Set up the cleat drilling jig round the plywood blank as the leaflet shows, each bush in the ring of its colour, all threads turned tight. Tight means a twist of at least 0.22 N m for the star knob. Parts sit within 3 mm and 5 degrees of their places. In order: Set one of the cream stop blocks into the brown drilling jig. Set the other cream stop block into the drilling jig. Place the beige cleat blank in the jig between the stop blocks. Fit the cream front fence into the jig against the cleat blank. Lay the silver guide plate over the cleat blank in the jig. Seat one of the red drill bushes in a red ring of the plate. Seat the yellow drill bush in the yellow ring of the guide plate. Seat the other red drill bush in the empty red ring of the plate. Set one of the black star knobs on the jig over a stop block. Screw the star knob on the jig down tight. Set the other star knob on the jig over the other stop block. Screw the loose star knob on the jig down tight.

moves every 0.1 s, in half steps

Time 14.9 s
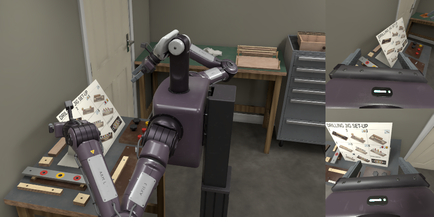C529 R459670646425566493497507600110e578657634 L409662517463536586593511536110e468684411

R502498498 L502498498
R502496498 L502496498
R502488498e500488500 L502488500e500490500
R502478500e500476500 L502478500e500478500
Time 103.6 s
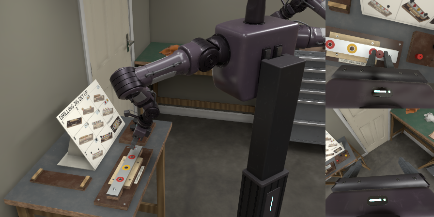C529 R630617683442566548569507572110e705604591 L462722566458591505512500599023e468613502

L495518468500490500500
L499518482500494500500
L501514492
L502508498
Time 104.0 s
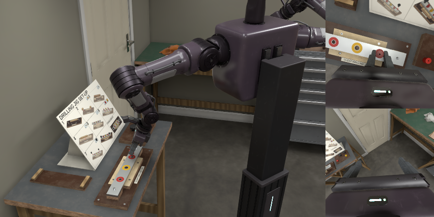C529 R630617683442566548569507572110e705604591 L461726561458591503507500600023e468613501

L502504498
L502502498
hold
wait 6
L502500500
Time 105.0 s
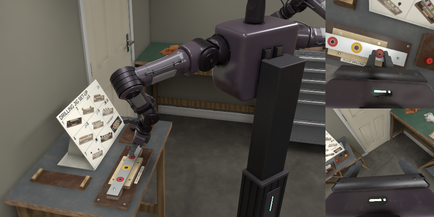C529 R630617683442566548569507572110e705604591 L461727561458591503507500600023e469614501

hold
hold
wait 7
L500502498
L500506498
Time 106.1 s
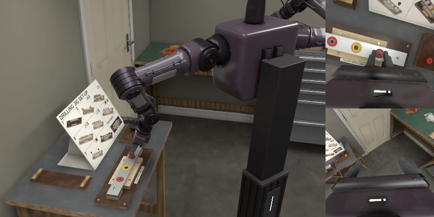C529 R630617683442566548569507572110e705604591 L461727561458591503507500600023e469614501

L500508498
L502510500
L502510500
L502510498
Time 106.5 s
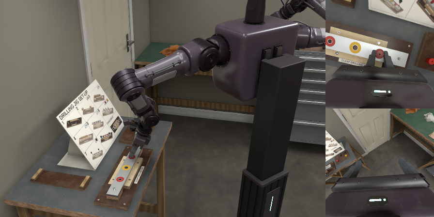C529 R630617683442566548569507572110e705604591 L461730561458591503507500600023e469616502

L500508498
hold
hold
L502500498500500500510
L502500498500500500508
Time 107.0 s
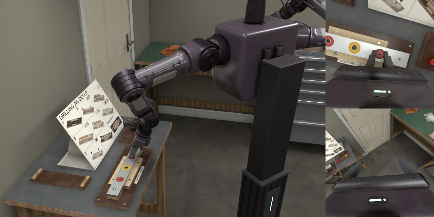C529 R630617683442566548569507572110e705604591 L461731561458591503507500600023e469617502

hold
hold
hold
L500486500
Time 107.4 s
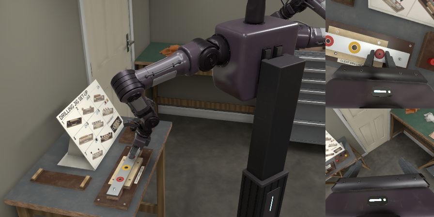C529 R630617683442566548569507572110e705604591 L461731561458591503507500600031e469617502

L500470498
L495472485
L491486467
L491498469
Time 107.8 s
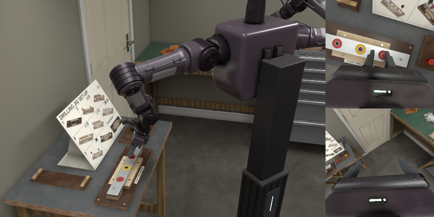C529 R630617683442566548569507572110e705604591 L459726557458591503507500600031e468610501

L497508484
L499516496
L500520500
L502520500
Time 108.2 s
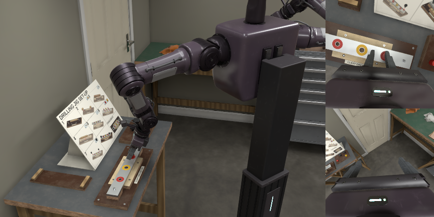C529 R630617683442566548569507572110e705604591 L459728556457590503507500600030e469610500

L502526498
L501530494
L501532494497500496500
hold
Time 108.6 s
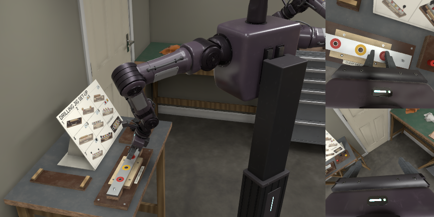C529 R631617683442565549569507572110e705604591 L459728557456590505506497600030e469611500

hold
L501532492
hold
hold
L501516494
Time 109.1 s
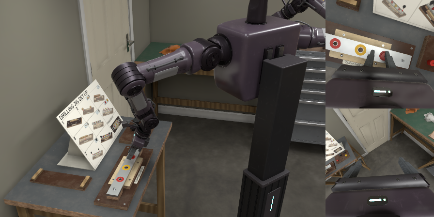C529 R631617683442565549569507572110e705604591 L459728557456590506506497600030e469610500

L501494496493502495516
L506478521493508497500
L512468559496514501500
L520474586498518500500
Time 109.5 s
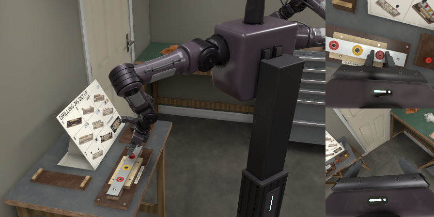C529 R629617683442566548569507572110e705604591 L460725563458590506512500599035e468612501

L524488599500520500500
L523500606500520502500
L521504606500520502500
L519504606500522500500
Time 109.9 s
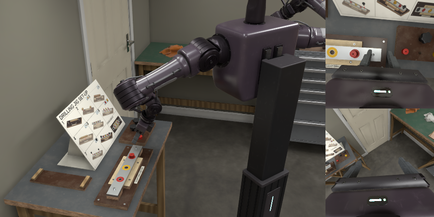C529 R630617683442566548569507572110e705604591 L465724586458590512527500596046e470630509

L521504606500522500500
L523504606500522502500e510556571
L523504606502522502500
L521504606502520500500
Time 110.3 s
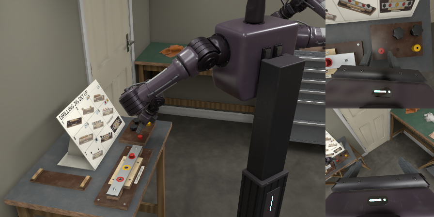C529 R630617683442566548569507572110e705604591 L469725607460590518541500591046e472643525

L523504604500520500500
L522504598500520502500
L519504588502518502500
L514504575502516500500
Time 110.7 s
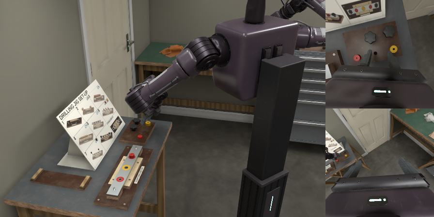C529 R630617683442566548569507572110e705604591 L475726632463590524556501583046e476649541

L513506557502514500500
L511506541502510500500
L507506527
L502506514500502500500
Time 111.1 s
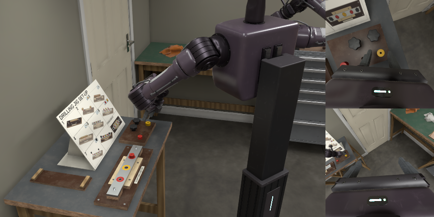C529 R630617683442566548569507572110e705604591 L477728642465590527562500579046e478650549

L501504504
hold
hold
L499500496
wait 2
L497500496
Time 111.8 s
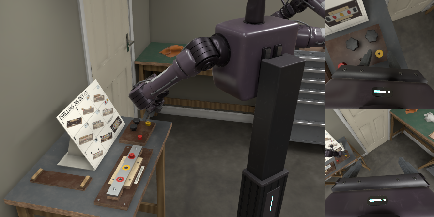C529 R630617683442566548569507572110e705604591 L477729644465590527562500578046e478650550

hold
L499500496
hold
hold
L499510496
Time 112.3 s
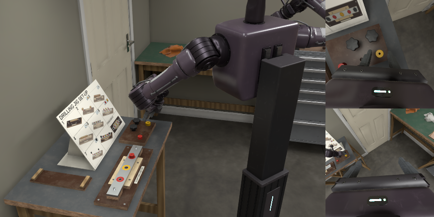C529 R630617683442566548569507572110e705604591 L477729643465590527562500578046e478650550

L499522496
L500528498
L502530500
L500524498
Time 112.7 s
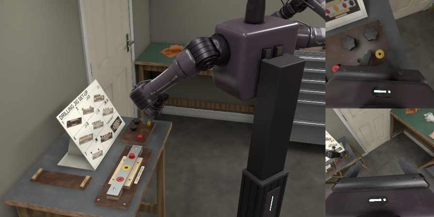C529 R630617683442566548569507572110e705604591 L477736643465590527562500578046e479651551

L499516496
L499508496
L502504498
L500502498
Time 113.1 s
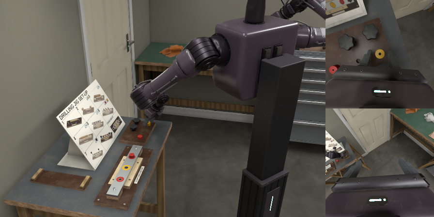C529 R630617683442566548569507572110e705604591 L477737643465590527562500578046e479651551

hold
hold
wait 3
L500496498
hold
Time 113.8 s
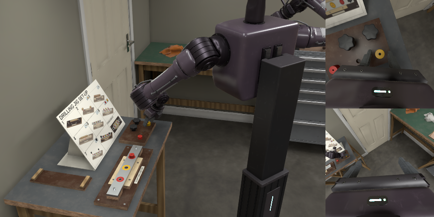C529 R630617683442566548569507572110e705604591 L477737644465590527562500578046e479651551

hold
hold
L499500496502500500470
hold
hold
